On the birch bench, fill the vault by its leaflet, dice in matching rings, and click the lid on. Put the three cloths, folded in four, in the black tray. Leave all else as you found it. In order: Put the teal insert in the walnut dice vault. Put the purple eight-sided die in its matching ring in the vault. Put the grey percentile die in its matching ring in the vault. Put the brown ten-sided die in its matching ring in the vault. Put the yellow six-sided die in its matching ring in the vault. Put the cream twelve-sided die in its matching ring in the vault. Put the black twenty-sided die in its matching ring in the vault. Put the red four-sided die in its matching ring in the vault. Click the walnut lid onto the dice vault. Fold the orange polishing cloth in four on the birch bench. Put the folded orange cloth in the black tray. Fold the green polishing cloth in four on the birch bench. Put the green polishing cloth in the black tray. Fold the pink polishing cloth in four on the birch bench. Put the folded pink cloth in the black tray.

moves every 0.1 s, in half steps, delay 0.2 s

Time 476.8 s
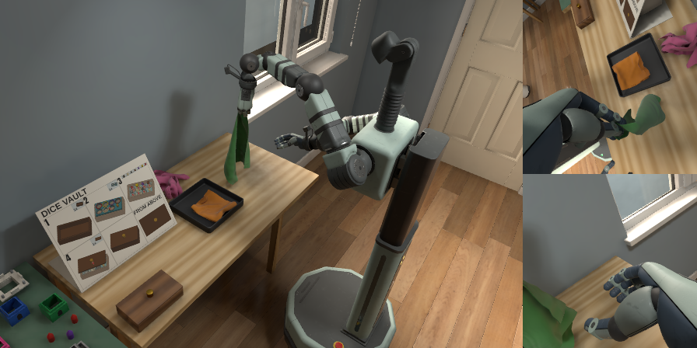C538 R537750617409537483489517598043t513511604i518567605m503568605r490568602e619744659 L499706607507587550511450586000t513461605i522457606m502460606r492464547e552653562

hold
hold
hold
hold
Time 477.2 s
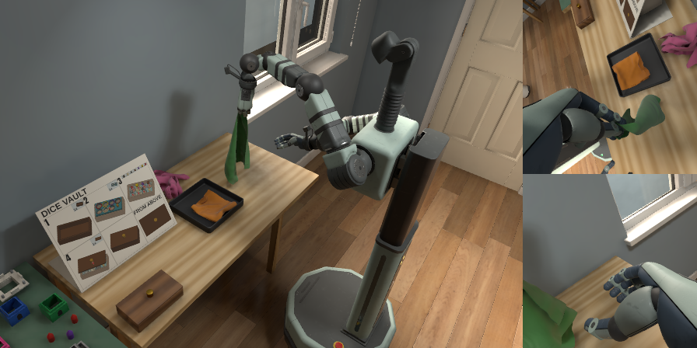C538 R537750617409537483489517598043t513511604i518567605m503568605r490568602e619744659 L499706607507587550511450586000t513461605i522457606m502460606r492464547e552653562

hold
hold
hold
hold
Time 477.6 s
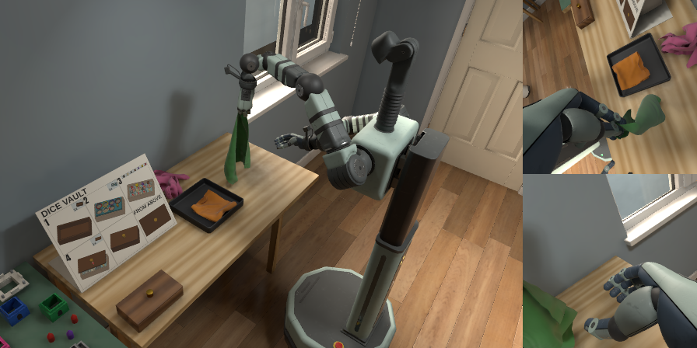C538 R537750617409537483489517598043t513511604i518567605m503568605r490568602e619744659 L499706607507587550511450586000t513461605i522457606m502460606r492464547e552653562

hold
hold
hold
hold
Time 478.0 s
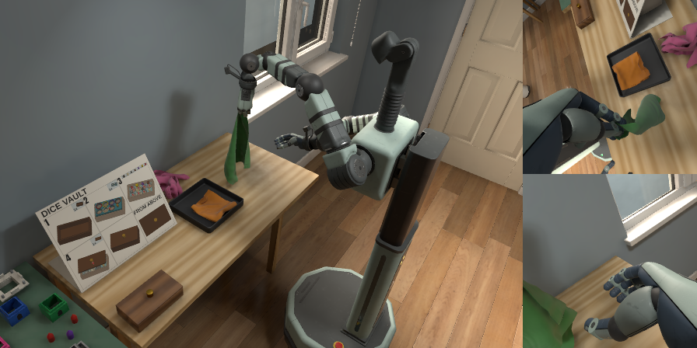C538 R537750617409537483489517598043t513511604i518567605m503568605r490568602e619744659 L499706607507587550511450586000t513461605i522457606m502460606r492464547e552653562

hold
hold
hold
hold
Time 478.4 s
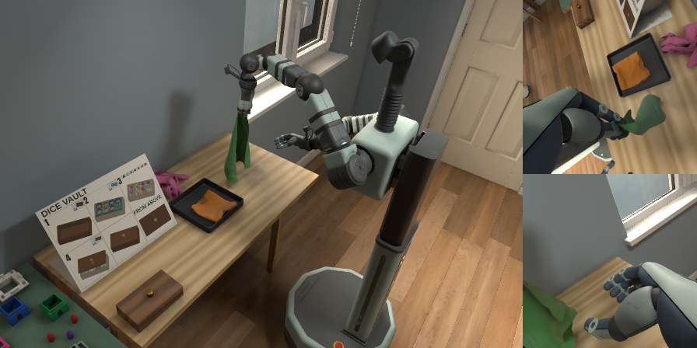C538 R537750617409537483489517598043t513511604i518567605m503568605r490568602e619744659 L499706607507587550511450586000t513461605i522457606m502460606r492464547e552653562

hold
hold
hold
hold
